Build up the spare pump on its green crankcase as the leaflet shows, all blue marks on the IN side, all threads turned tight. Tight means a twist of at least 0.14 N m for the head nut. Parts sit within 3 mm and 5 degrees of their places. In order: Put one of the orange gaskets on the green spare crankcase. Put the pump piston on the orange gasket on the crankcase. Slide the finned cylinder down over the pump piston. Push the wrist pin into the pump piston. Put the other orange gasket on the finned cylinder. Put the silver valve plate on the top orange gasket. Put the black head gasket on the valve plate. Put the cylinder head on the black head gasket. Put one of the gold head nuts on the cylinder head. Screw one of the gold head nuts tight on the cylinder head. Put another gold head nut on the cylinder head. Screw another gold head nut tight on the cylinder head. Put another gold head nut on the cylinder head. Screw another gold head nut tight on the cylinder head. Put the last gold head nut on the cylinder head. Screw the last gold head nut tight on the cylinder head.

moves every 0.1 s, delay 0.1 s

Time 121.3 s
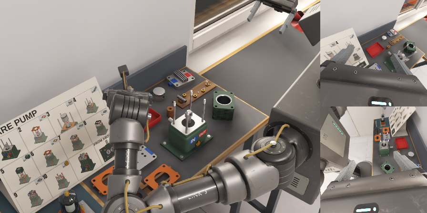C542 R588683552448556436421497561110e677684602 L475701484493553584599512500110e480694373

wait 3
Re503497499 L500501500e501498498
R500501500e505495499 Le501496497
Re506493498 Le502494496
Re507492498 Le502494496
Re507490498 Le502493495
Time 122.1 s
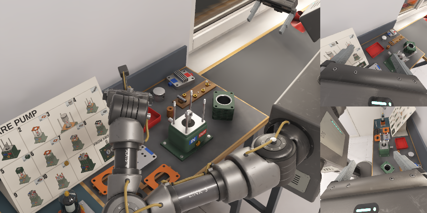C542 R588683552448556436421497561110e678682602 L475701484494553584599512500110e481693372

Re508489498 Le503491495
Re508487497 Le503490494
Re509486497 Le503490494
Re508485497 Le503490495
Re508485497 Le504489495
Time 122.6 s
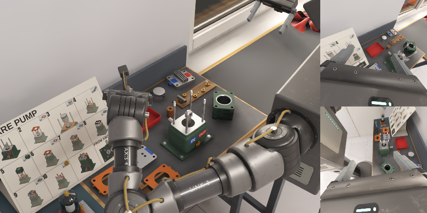C542 R588683552448556436421497561110e682676600 L475702484493553584599512500110e482689369

Re508483497 Le504488494
Re508482497 Le504487494
Re507483497 Le504488495
Re506483497 Le504489496
Re505482497 Le504487496
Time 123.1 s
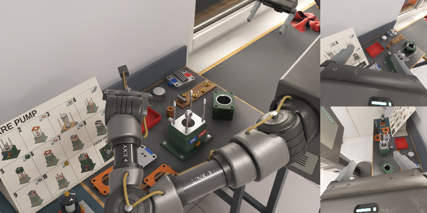C542 R588683552448556436421497561110e686668599 L475702484493553584599512500110e484683367

Re505481498 Le504486496
Re504481498 Le504486496
Re504480498 Le504487496
Re503481498 Le504487497
Re502484499 Le503489497
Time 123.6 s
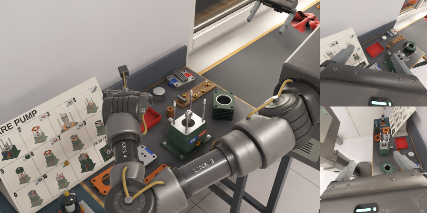C542 R588683552448556436421497561110e688658598 L475702484493553584599512500110e486676365

R500499500e501487499 Le502491498
Re501490499 L500500500e502493499
L500498500e502495498
Le501494499
hold
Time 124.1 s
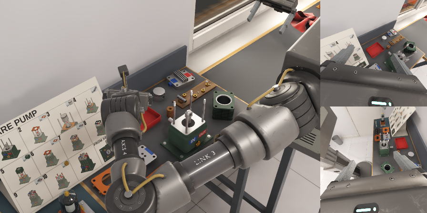C542 R588683552448556436421497561110e689652597 L475701484493553584599512500110e487671364

hold
hold
hold
R490511502500501500500 L505514495499503499500
R479524505500504500488 L511530489498507499495
R468537508500510500500 L515546485497512498500
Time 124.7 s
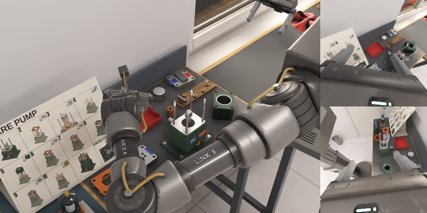C542 R588683552448556436421497561110e688652598 L475702484494553584599512500110e488671364

R462543510500515500478 L517553483496516498493
R461545511500518500500e481523505 L519556482495518498500
R462545512499520500483e478523504 L519556480494519499496
R462546512499521500500e478528502 L519556479494519499500
R462546512500521500492 L519556479494518499500
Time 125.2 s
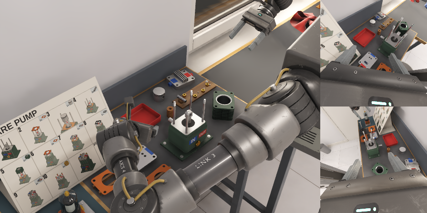C542 R568705556434556450439498579079e677663601 L485729475518560578595508471096e491677362

R462546512500520500500 L518556478493518499500
R462546512500520500493 L517556477493518500500
R462546512500519500500 L517554478494517501500
R462546511500519500500 L518552481494516501497
R463546511499518501500 L515541488495513501500
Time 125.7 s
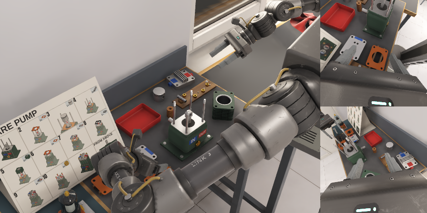C542 R551726561422555472465499594064e663682599 L493755465540566563583503445096e490685369

R464546511499518501500 L510528495496509501500
R464546511500517500500e468539481 L505514498498505501500
R464545510500516500500 L502505499
R465542509500514500500
R469538507500512501500
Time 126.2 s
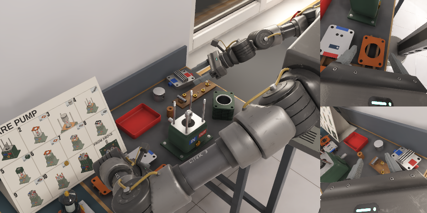C542 R530752567417555497497500600064e648702590 L499771461549570551572500431093e489690376

R478527505501508501500
R488516503500505500500
R495506503
R499501502500501500500
hold
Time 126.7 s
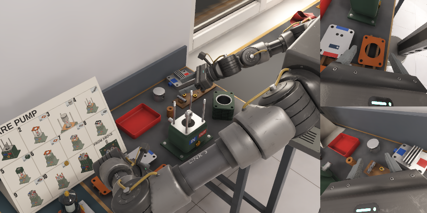C542 R520764569417555507509500600064e638712582 L499771461549570551572500431093e489690376

hold
hold
L502507502
L503514504
L504516504
R500500500 L502512502
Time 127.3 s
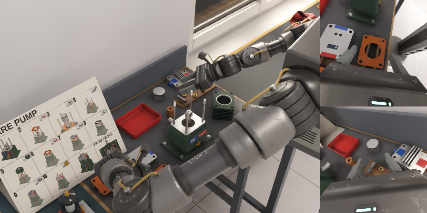C542 R520764569417555508509500600064e638712582 L499772461549570551572500431093e490692378

L502507501
L501503500
L500500500499499501500
L500500500499499501484
L500500500500500500500
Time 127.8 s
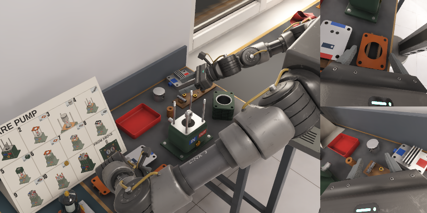C542 R520764569417555508509500600064e638711582 L500777462548571551573500431093e490694379

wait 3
L500500500500500500496
hold
hold
L500489501
L501476503
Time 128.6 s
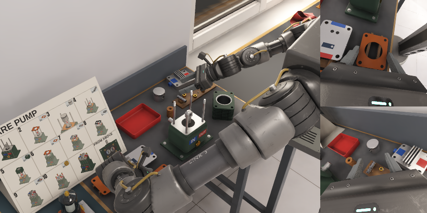C542 R520764569417555508509500600064e638712582 L500777462548571551573500431081e490694379

L502461507
L505453512501501500500
L506447515
L508447518501501499500
L509447519
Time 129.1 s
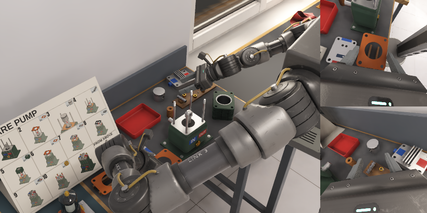C542 R520764569417555508509500600064e638712582 L501761466548571552573501431081e488686376

L512449521501501498500
L514451524
L517455527501501499500
L520460533501502500500
L524468538500502500500
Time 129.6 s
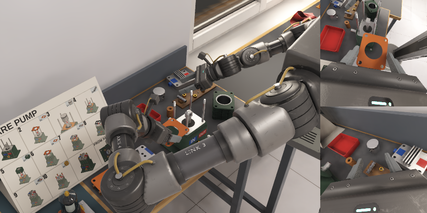C542 R520764569417555508509500600064e638712582 L507733478550569552572501431081e483679381

L525478544499502500500
L525487547
L524498547499501501500
L522505544499501501500
L516512531499501501500
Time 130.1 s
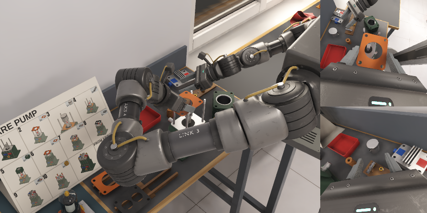C542 R520764569417555508509500600064e638712582 L519723500551570550570500428081e479681405

L508515516
L502511505
L500504500
hold
hold
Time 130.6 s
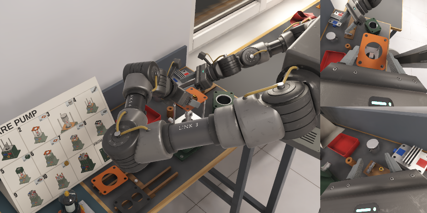C542 R520764569417555508509500600064e638711582 L523728509551571549569500428081e480684415

hold
L500501500
L500503499
L501505499
L501505500
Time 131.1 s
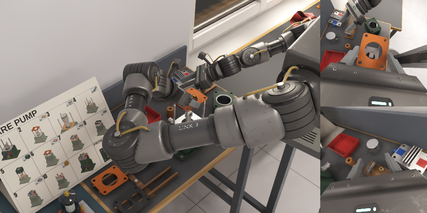C542 R520764569417555508509500600064e638712582 L523728509551571549569500428081e480684415

L500505500
L500505500
L500504500
L500502500
hold
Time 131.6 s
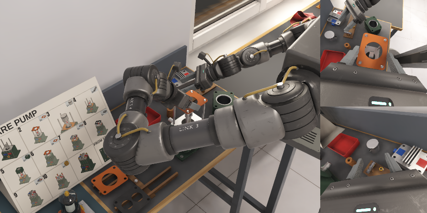C542 R520764569417555508509500600064e638712582 L523731509551571549569500428081e481686414

hold
hold
L500508500
L500517500
L500523499
L500523500500499500500
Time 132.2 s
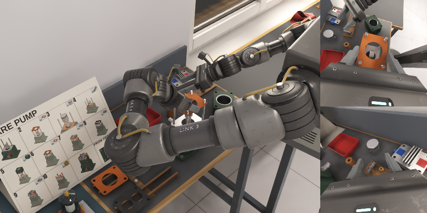C542 R520764569417555508509500600064e638712582 L523733509551571548569500428081e482687414

L500523500
L501523500
L500523500
L500523500
L500522500
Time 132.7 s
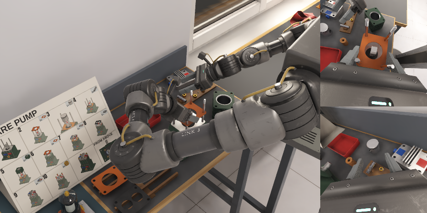C542 R520764569417555508509500600064e638711582 L523746509551571549570500428081e484693414

L500520500
L500515499
L500509500
L500504500
hold
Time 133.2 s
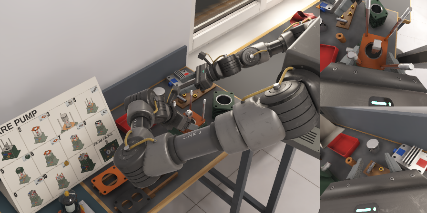C542 R520764569417555508509500600064e638711582 L523754508551571549570500428081e487697414

hold
L500500500500500500513
hold
hold
hold
hold
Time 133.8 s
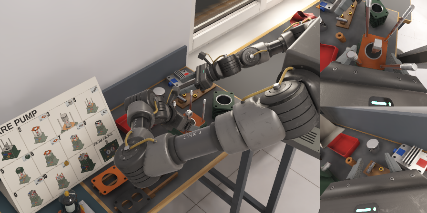C542 R520764569417555508509500600064e638712582 L523755509551571549570500428094e487697414

hold
R488501501500499497500 L497487497
R476502503500498494500 L494473494
R463502505499497490500 L490459491
R459504505499497487500 L489454489
R463502505499497488500 L487450489
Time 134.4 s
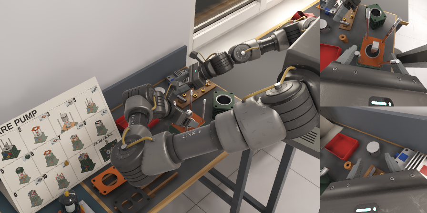C542 R512765570421561506507500600064e628710582 L521746507550571549570500428094e484693411

R473502503499498491500 L491450492500500500500
R487501502 L508461507500496500500
L528474523499492501500
L542488534499488501500
R501500501500500500500 L547496536500486501500
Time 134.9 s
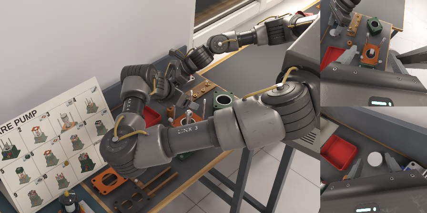C542 R500766571429570503504500600064e611705580 L522725507547572551574500432094e480683412

L549503534500485501500
L548506532500484501500
L548511530500483501500
L547517530500482500500
L544524530500482500500
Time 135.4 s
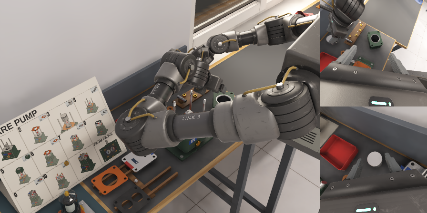C542 R500766571429570503504500600064e611705580 L543726523533573560587501452094e488691436

L538531529501482500500
L529539527501482500500e540537519
L519546526501483499500e537539503
L508550525501488499500e528534492
L499551523501493500500e518524490
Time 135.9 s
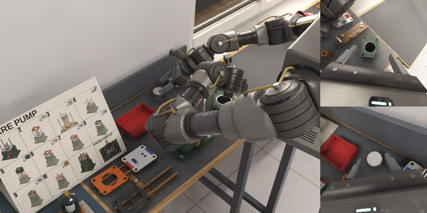C542 R500766571429570503504500600064e611704580 L563743540511572568599500483094e507707451

L494541518502497500500
L494529513
L496514507
hold
L499500500
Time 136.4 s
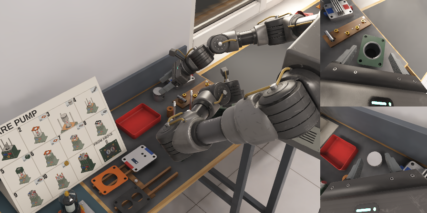C542 R500766571429570503504500600064e611704580 L562761548507571570599500490094e513714449

hold
hold
R496506500
R493511500
R493514500
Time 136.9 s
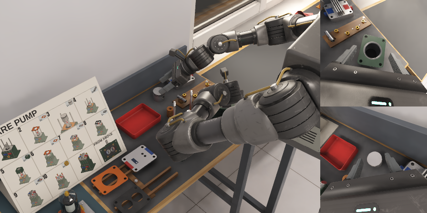C542 R500766571429570503504500600064e611705579 L562761548508571570599500490094e513714449

R496513501
R498513500
R499511500
hold
R500502500
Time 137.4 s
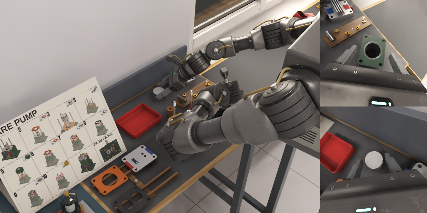C542 R497773571429570503504500600064e607707576 L562761548508571570599500490094e513714449

hold
R500500500500500500478
hold
hold
hold
hold
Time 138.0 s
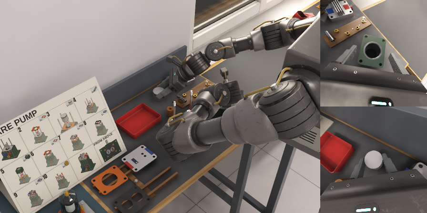C542 R497774571429570503504500600050e607707575 L562761548508571570599500490094e513714449

hold
hold
R500500500500500500490
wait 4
Re498496503
Re495489507
Re492483510
Re491480511
Re490480510
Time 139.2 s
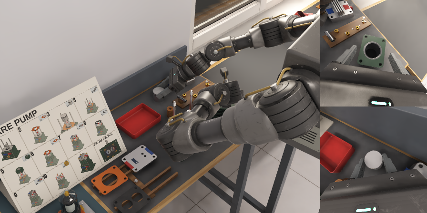C542 R497774571429570503504500600049e606703578 L562761548507571570599500490094e513714449

Re489480508
R500500499e488480507
Re487480505
Re487480504
R500500500
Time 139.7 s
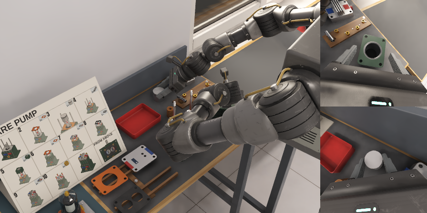C542 R497774571429570503504500600049e600693581 L562761548507571570599500490094e513714449

Re494492501
hold
hold
L500501501
L501506504
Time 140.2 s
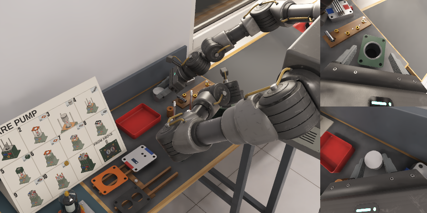C542 R497774571429570503504500600049e597689582 L562761548508571570599500490094e513714449

L501512507500499500500
L501515507
L501515504
L500514502
L500512501
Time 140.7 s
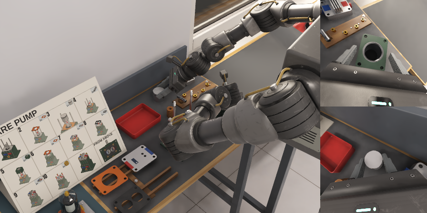C542 R497774571429570503504500600049e597689582 L563766551507571570600500490094e515715450

L500507500
hold
hold
L500500500500500501480
hold
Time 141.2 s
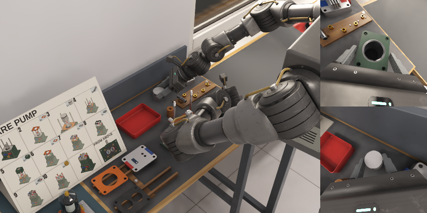C542 R497774571429570503504500600049e597689582 L563770551507571570600500490094e516716450

hold
hold
hold
hold
hold
hold
